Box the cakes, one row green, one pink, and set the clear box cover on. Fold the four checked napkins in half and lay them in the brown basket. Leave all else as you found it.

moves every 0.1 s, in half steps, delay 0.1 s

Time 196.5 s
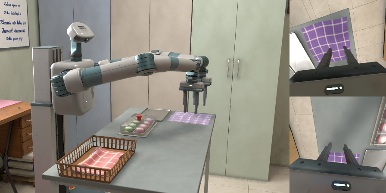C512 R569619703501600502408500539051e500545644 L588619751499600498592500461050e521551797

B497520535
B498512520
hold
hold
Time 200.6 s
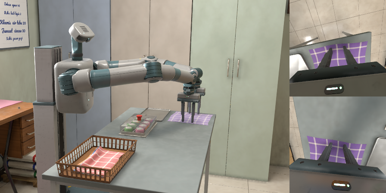C512 R569641726501600502406500534046e510557665 L587641774499600499594500466046e514564818

hold
hold
hold
R497502497501500499496 L499500499500500500496
hold
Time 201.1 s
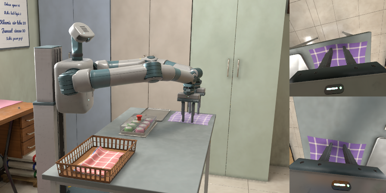C512 R569641726501600502406500534044e510557665 L587641774500600499594500466044e514564818

R499502499500500500497
hold
R499502499500500500500
hold
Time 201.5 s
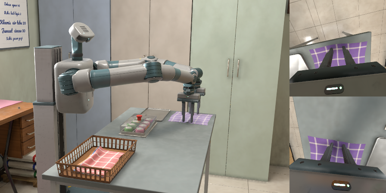C512 R569641726501600502406500534038e510557665 L587641774499600499594500466040e514564818

R499502499501500499496 L497502500500500500496
hold
L497500500500500500497
hold
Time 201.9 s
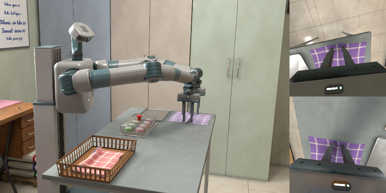C512 R569641726501600502406500534034e510557665 L587641774500600499594500466036e514564818

R499502499500500500496 L499500499500500500496
hold
R497502497500500500497
hold
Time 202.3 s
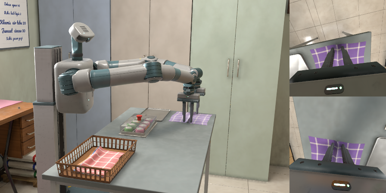C512 R569641726501600502406500534031e510557665 L587641774499600499594500466030e514564818

R497502497500500500496 L497502500500500500496
hold
L497500500500500500497
hold
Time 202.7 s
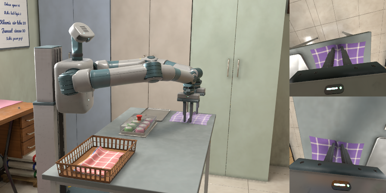C512 R569641726501600502406500534024e510557665 L587641774500600499594500466026e514564818

R499502499500500500496 L499500499500500500496
hold
R499502499500500500497
hold
